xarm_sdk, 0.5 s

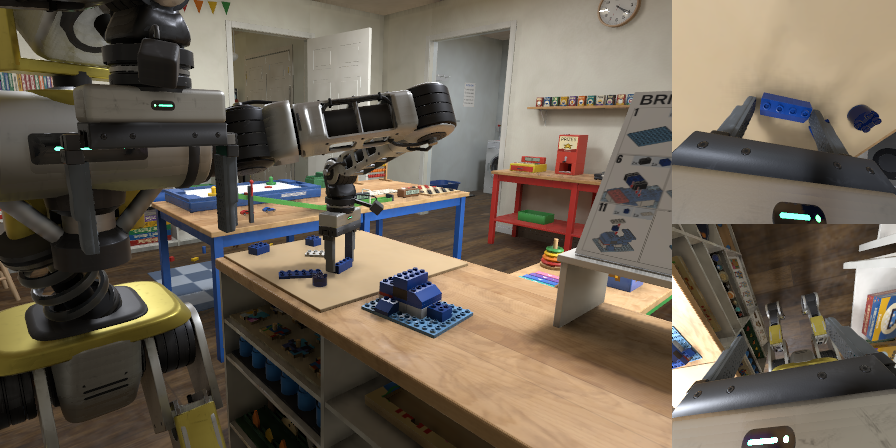R 278 20 1049, 0 0 -100, 0 -100 0, 110. L -69 517 827, 0 0 -100, 34 -94 0, 75. Base. Camera 676 -103 1144, -75 61 -23, 63 78 1
right.set_servo_cartesian([278.4, 19.6, 1048.7, -180.0, 0.0, 0.0])
right.set_gripper_position(850)
left.set_servo_cartesian([-69.4, 517.1, 826.8, -179.8, -0.1, 19.9])
left.set_gripper_position(582)
base.move(0.0, 0.0, 0.0)

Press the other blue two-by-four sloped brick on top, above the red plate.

left.set_servo_cartesian([-68.6, 517.3, 849.8, -179.8, -0.1, 19.9])
left.set_gripper_position(406)
base.move(-0.2, 0.0, 0.0)
